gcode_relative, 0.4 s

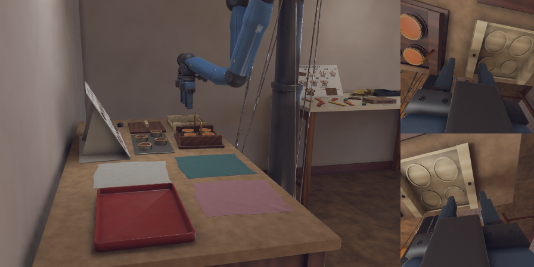R 329 -373 124, 0 0 -100, 6 -100 0, 48. L 327 -155 135, 0 0 -100, 6 -100 0, 48. Base. Camera 546 1728 460, -14 -96 -24, -99 14 1

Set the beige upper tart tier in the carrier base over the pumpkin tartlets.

T1 G91 G1 X-9.9 Y-9.7 Z-34.9 A0.0 B0.0 C0.5 S47.9
T2 G91 G1 X22.3 Y-19.8 Z-36.0 A0.1 B0.0 C0.5 S48.1
